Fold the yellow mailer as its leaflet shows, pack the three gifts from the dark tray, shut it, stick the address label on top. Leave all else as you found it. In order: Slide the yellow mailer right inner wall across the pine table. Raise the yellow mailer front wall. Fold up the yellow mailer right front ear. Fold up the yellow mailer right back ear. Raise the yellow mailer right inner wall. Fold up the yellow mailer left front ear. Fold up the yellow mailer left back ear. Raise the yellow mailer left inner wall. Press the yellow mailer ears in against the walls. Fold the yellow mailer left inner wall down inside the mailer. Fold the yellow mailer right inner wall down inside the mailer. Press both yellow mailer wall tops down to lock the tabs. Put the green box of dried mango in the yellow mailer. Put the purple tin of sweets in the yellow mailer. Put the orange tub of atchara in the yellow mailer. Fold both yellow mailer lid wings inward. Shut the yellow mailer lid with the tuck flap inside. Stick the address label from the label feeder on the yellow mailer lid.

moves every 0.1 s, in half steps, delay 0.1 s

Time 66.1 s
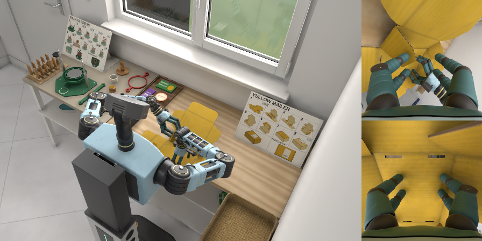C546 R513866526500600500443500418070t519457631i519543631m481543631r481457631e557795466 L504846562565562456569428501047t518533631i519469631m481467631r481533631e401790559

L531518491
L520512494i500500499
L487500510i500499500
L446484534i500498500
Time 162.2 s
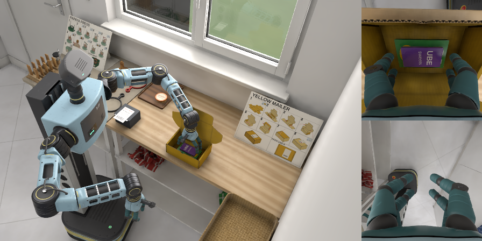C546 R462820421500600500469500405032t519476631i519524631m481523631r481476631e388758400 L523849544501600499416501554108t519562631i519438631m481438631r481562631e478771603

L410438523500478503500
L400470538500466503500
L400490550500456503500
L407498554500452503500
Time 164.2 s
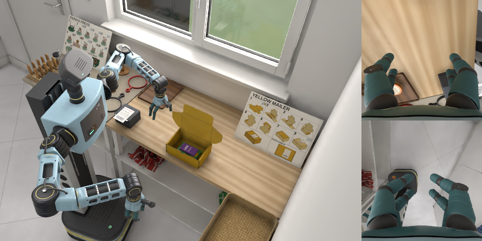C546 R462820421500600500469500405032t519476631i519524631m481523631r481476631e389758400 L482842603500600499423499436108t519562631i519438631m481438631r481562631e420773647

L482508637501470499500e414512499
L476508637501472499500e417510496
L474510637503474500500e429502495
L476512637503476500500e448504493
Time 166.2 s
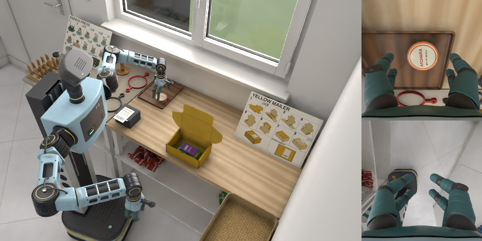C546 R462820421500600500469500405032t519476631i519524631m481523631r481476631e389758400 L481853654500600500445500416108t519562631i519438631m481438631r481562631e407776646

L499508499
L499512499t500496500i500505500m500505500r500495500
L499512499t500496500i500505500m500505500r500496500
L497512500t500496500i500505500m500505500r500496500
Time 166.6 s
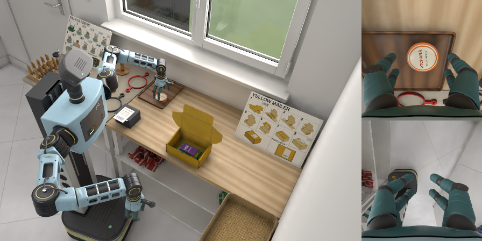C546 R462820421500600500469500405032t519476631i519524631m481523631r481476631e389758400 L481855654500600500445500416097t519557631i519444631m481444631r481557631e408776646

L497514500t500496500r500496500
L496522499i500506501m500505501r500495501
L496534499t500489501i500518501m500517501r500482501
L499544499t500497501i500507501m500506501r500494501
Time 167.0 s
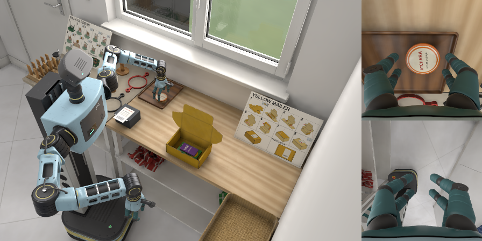C546 R462820421500600500469500405032t519476631i519524631m481523631r481476631e389758400 L480858654500600500445500416084t519552632i519451632m481450632r481550632e409776646

L499544499t500490500i500514500m500514500r500486500
L497532500t500505499i500490499m500491499r500508499e511508500
L497516500i500489499r500509499
Li500487498m500488498r500512498
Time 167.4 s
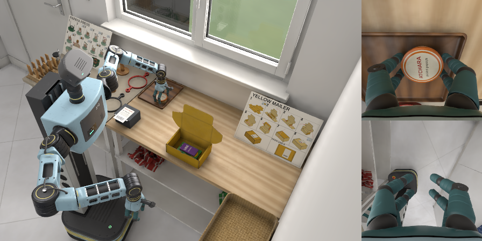C546 R462820421500600500469500405032t519476631i519524631m481523631r481476631e389758400 L480865654500600500445500416081t519550632i519453632m481452632r481548632e412777646

Li500494499m500494499r500506499
Lm500498500r500501500
Li500501500r500499500
Lt500496500i500506500m500505500r500495500
hold
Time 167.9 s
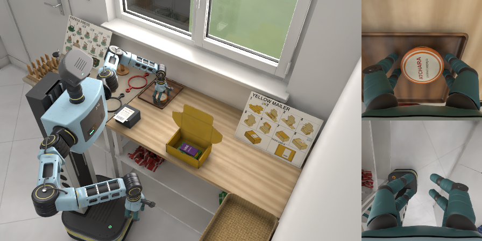C546 R462820421500600500469500405032t519476631i519524631m481523631r481476631e389758400 L480865654500600500445500416088t519552631i519448631m481447631r481553631e411777646

Lt500496500i500506500r500495500
Lt500496500i500506500m500505500r500495500
Lt500495500i500506500m500505500r500495500
Li500506500m500505500r500495500
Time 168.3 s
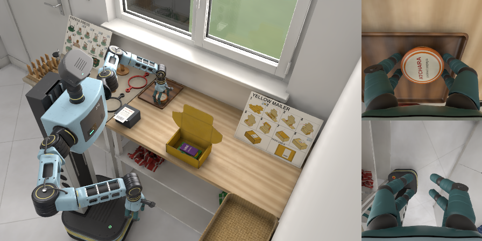C546 R462820421500600500469500405032t519476631i519524631m481523631r481476631e389758400 L480865654500600500445500416075t519546631i519455631m481453631r481547631e411777646

Lt500495500i500506500m500505500r500495500
Lt500495500i500506500m500505500r500495500
Lt499500500i500505500m500505500r500495500
Lt500501500i500501500m500505500r500499500
Lt500496500i500507500m500506500r500494500
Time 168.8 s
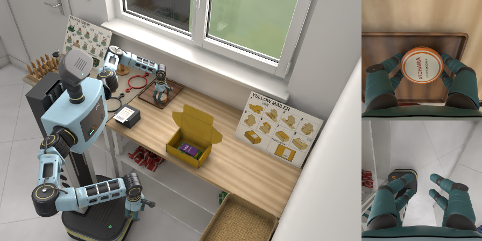C546 R462820421500600500469500405032t519476631i519524631m481523631r481476631e389758400 L480865654500600500445500416068t518543631i519459631m481458631r481543631e411777646

Lt500488499i500516499m500515499r500484499
Lt500481498i500526496m500524497r500473497
Lt500482498i500527495m500526496r500473496
L496476493
L489436483m500526496
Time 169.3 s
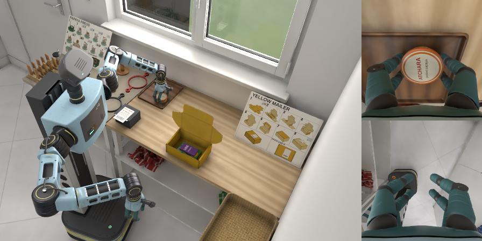C546 R462820421500600500469500405032t519476631i519524631m481523631r481476631e389758400 L480865654500600500445500416063t519540631i519461631m481460631r481540631e411777646

L480406460e450492496
L473402431e446490495
L478418402e465492496
L493444380e493498499
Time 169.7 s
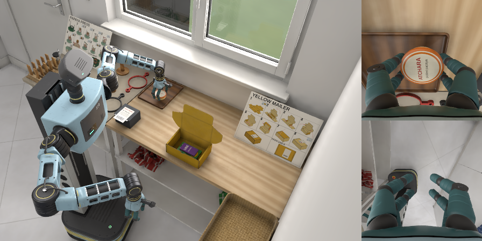C546 R462820421500600500469500405032t519476631i519524631m481523631r481476631e389758400 L478851647501600500445501416062t519540631i519461631m481460631r481540631e403775646

L508464370
L518476363
L522482361
L522482361e576498505
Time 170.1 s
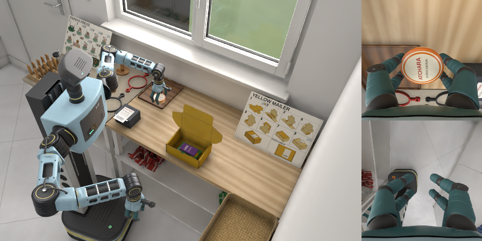C546 R462820421500600500469500405032t519476631i519524631m481523631r481476631e389758400 L479845626500600501445501416062t519540631i519461631m481460631r481540631e408774646

L518484360e586500501
L509486360e591496497
L495488360497498500500e590494491
L478492360
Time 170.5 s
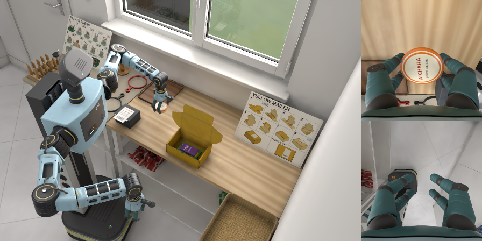C546 R462820421500600500469500405032t519476631i519524631m481523631r481476631e389758400 L482843603500600501445501416062t519540631i519461631m481460631r481540631e423773646

L468494362
L464496363
L483496367
L518498374
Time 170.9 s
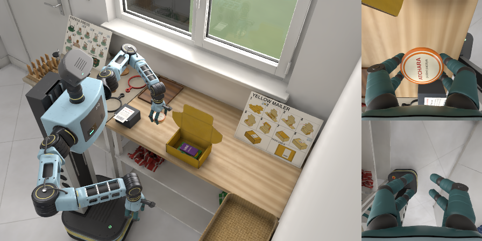C546 R462820421500600500469500405032t519476631i519524631m481523631r481476631e389758400 L478842580500600501446501416062t519540631i519461631m481460631r481540631e440771642

L558498388
L589498402
L606498413e606478408
L614496422
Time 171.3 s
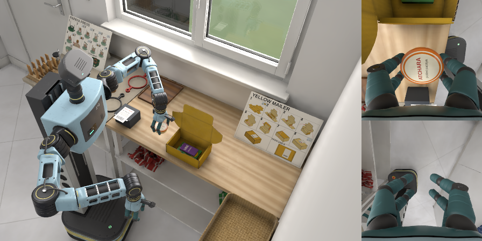C546 R462820421500600500469500405032t519476631i519524631m481523631r481476631e389758400 L487842562499600501446500416062t519540631i519461631m481460631r481540631e461768629

L617496425
L619494426
L620496425
L620496425
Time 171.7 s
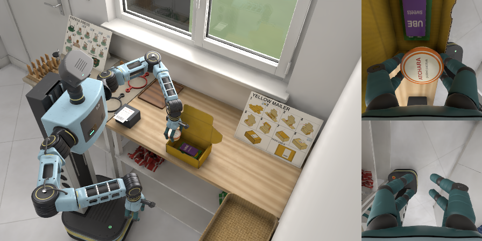C546 R462820421500600500469500405032t519476631i519524631m481523631r481476631e388759400 L507842550499600500446500416062t519540631i519461631m481460631r481540631e474766612

L597496436
L561498459
hold
hold
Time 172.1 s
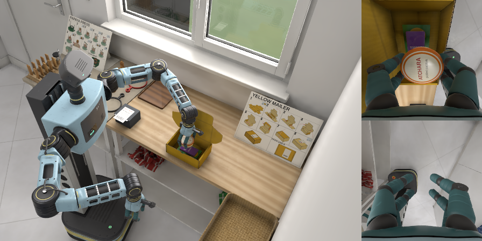C546 R462821421500600500469500405032t519476631i519524631m481523631r481476631e388759400 L522842540499600500446499416062t519540631i519461631m481460631r481540631e479767601

hold
hold
L499498501
hold
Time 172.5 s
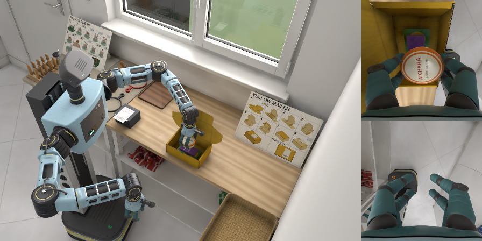C546 R462820421500600500469500405032t519476631i519524631m481523631r481476631e388759400 L522841540500600500446500416062t519540631i519461631m481460631r481540631e479767601

L500502506
L506510511
L509518517
L510522521
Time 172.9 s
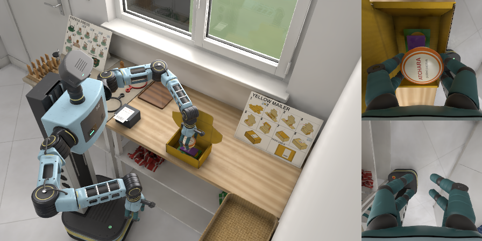C546 R462820421500600500469500405032t519476631i519524631m481523631r481476631e388759400 L523842540500600500446500416062t519540631i519461631m481460631r481540631e479768601

L510530518
L504542513
L500554506
L499560501e504522484
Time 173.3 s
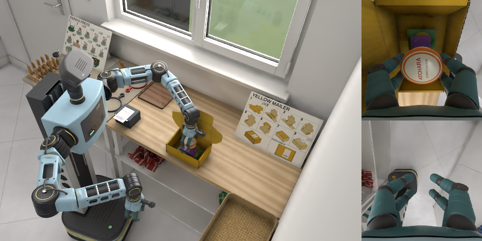C546 R462820421500600500469500405032t519476631i519524631m481523631r481476631e388759400 L524848543500600500446500416062t519540631i519461631m481460631r481540631e479771601

L499552501e504518484
L499536501
L499520501
L499512501
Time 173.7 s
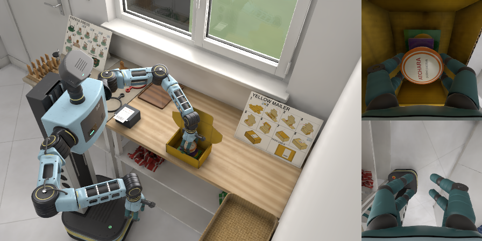C546 R462820421500600500469500405032t519476631i519524631m481523631r481476631e388758400 L524857543500600500446500416062t519540631i519461631m481460631r481540631e480773599

L499508501
hold
hold
hold
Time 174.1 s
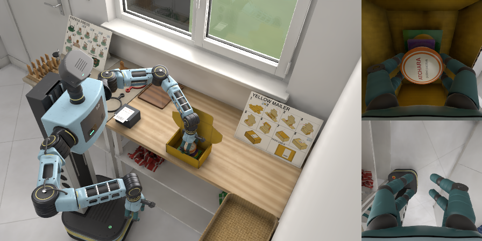C546 R462820421500600500469500405032t519476631i519524631m481523631r481476631e388759400 L524858543500600500446500416062t519540631i519461631m481460631r481540631e480774599

L497498500
hold
L496498501
hold
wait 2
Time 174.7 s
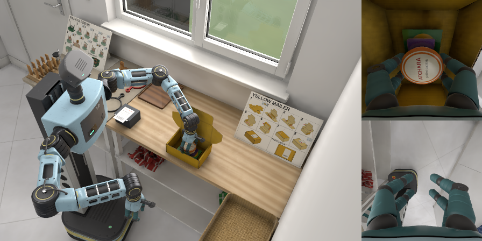C546 R462820421500600500469500405032t519476631i519524631m481523631r481476631e388758400 L524858543500600500446500416063t519540631i519461631m481460631r481540631e480774599

Lt499488499i501520497m501519497r501481497
Lt500496500i500507500m500507500r500493500
Lt500501500i500499500m500499500r500501500
Lt500503500i500497500m500497500r500503500
Lt500505500i500495500m500495500r500505500
Lt500510500i500489500m500490500r500510500
Lt500510500i500489500m500490500r500511500
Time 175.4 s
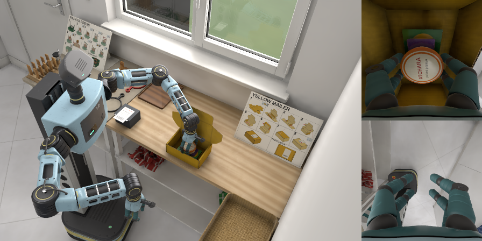C546 R462820421500600500469500405032t519476631i519524631m481523631r481476631e388758400 L524858543500600500446500416074t519546631i519455631m481454631r481546631e480774599

Lt500505500i500493500m500494500r500506500
Li500498500m500499500r500501500
hold
L497492500t499499500i500501500
L494454500
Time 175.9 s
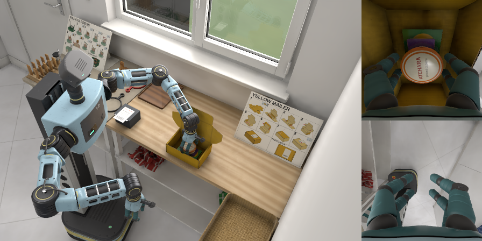C546 R462820421500600500469500405032t519476631i519524631m481523631r481476631e388759400 L524858543500600500446500416086t519551631i519449631m481449631r481551631e480774599

L487412499
L463390489
L433390479
L407408469
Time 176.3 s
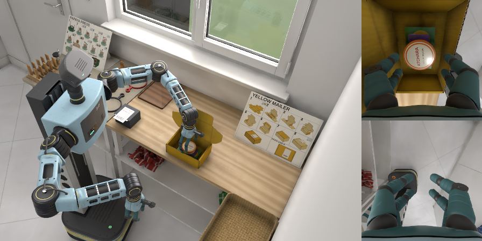C546 R462820421500600500469500405032t519476631i519524631m481523631r481476631e388759400 L519843541501600499446500416085t518551631i519449631m481449631r481551631e478767604

L391422465
L382432459e493464510
L380436459
L377436459
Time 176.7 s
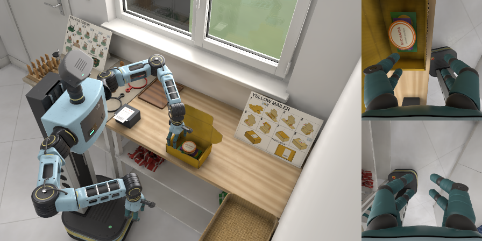C546 R462820421500600500469500405032t519476631i519524631m481523631r481476631e388758400 L501831535501600499446500416085t518551631i519449631m481449631r481551631e476761607

L383440462
L415458475
L453478487
hold
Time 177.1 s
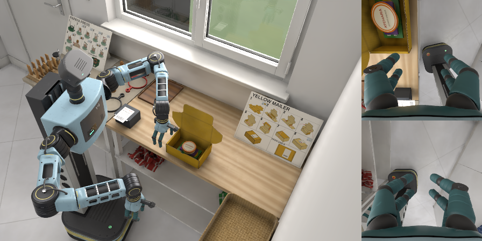C546 R462820421500600500469500405032t519476631i519524631m481523631r481476631e388758400 L486823530501600500446500416085t518551631i519449631m481449631r481551631e476758606

L494498500
hold
hold
B500499502
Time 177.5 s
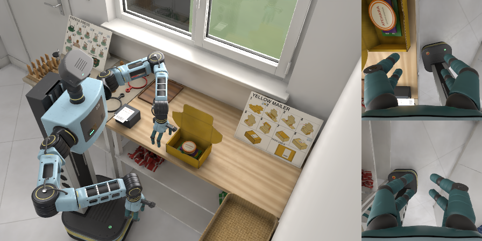C546 R462820421500600500469500405032t519476631i519524631m481523631r481476631e388758400 L486823530500600500446500416085t518551631i519449631m481449631r481551631e476758606

B502496507
B504491514
B506485523
B508480531
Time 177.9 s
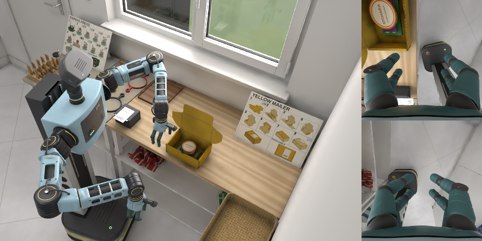C546 R465820421500600500471500404032t519476631i519524631m481523631r481476631e391758398 L486823531500600500448500415085t518551631i519449631m481449631r481551631e475758606

B511476539
B513471546
B514467554
B516463560
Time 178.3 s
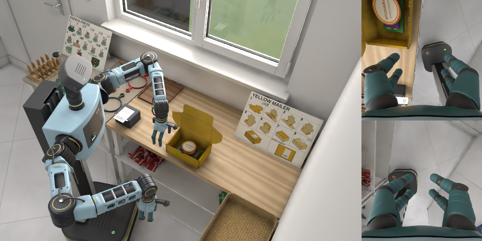C546 R478820420500600500483500402032t519476631i519524631m481523631r481476631e406758390 L486823532500600500458500409085t518551631i519449631m481449631r481551631e467758605

B519460565
B521456571
B522454576
B523452580
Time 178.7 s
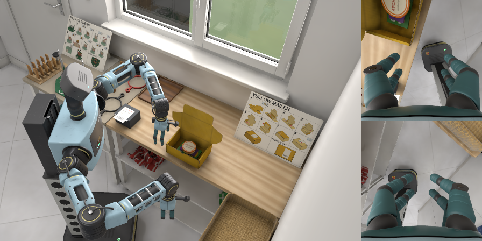C546 R502820424500600500505500400032t519476631i519524631m481523631r481476631e442758378 L486823534500600500479500402085t518551631i519449631m481449631r481551631e450758601

B524450582
B525448585
B525447587
B526446588
